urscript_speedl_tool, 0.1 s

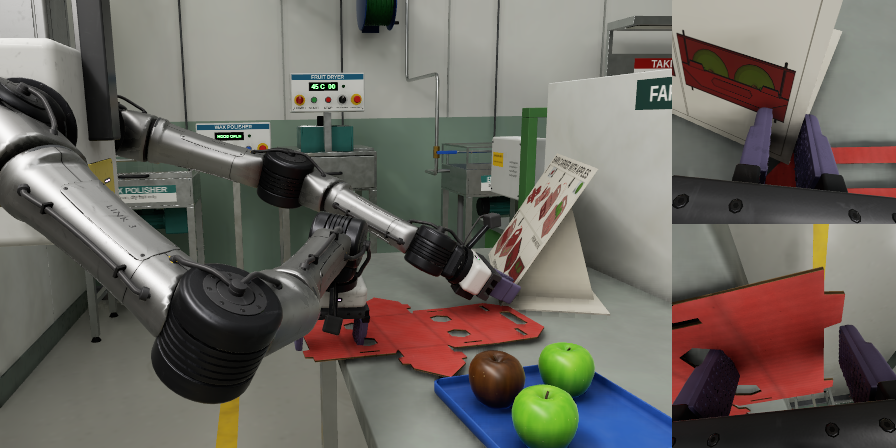R -17 340 871, -10 96 27, -98 -5 -19, 86. L 313 319 1047, 86 48 19, 11 18 -98, 22. Base. Camera 1209, 0 18 98, 100 2 0

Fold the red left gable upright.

speedl(in_tool([0.000, 0.006, 0.001, 0.00, 0.00, 0.00]), a=5) # right
rq_move(37) # right
speedl(in_tool([-0.003, 0.002, -0.004, 0.00, 0.00, 0.00]), a=5) # left
rq_move(198) # left
set_base([0.000, 0.000, 0.00])
